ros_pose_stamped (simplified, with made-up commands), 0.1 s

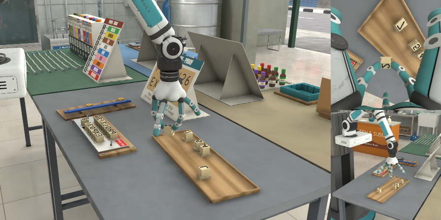R 584 -40 94, 0 0 -100, -8 -100 0, 155, tips 0 -119 127, 112 -36 129, 13 16 148, -69 95 130, -20 -6 149. Base. Camera 197 -1053 530, 33 88 -34, 94 -34 0
pose: {position: {x: 0.5837, y: -0.0400, z: 0.0941}, orientation: {x: 0.999, y: -0.039, z: 0.000, w: 0.000}}
gripper: {position: 0.1550}
thumb: {thumb_x: 0.0000, thumb_y: -0.1188, thumb_z: 0.1269}
index: {index_x: 0.1118, index_y: -0.0362, index_z: 0.1292}
middle: {middle_x: 0.0126, middle_y: 0.0163, middle_z: 0.1479}
ring: {ring_x: -0.0687, ring_y: 0.0948, ring_z: 0.1295}
little: {little_x: -0.0200, little_y: -0.0065, little_z: 0.1487}
base: {forward: 0.0000, left: 0.0000, turn_left: 0.000}

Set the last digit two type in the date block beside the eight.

pose: {position: {x: 0.5438, y: 0.0040, z: 0.0977}, orientation: {x: 1.000, y: 0.019, z: -0.001, w: -0.001}}
gripper: {position: 0.1540}
thumb: {thumb_x: 0.0000, thumb_y: -0.1187, thumb_z: 0.1265}
index: {index_x: 0.1115, index_y: -0.0364, index_z: 0.1295}
middle: {middle_x: 0.0113, middle_y: 0.0151, middle_z: 0.1471}
ring: {ring_x: -0.0682, ring_y: 0.0943, ring_z: 0.1303}
little: {little_x: -0.0182, little_y: -0.0055, little_z: 0.1480}
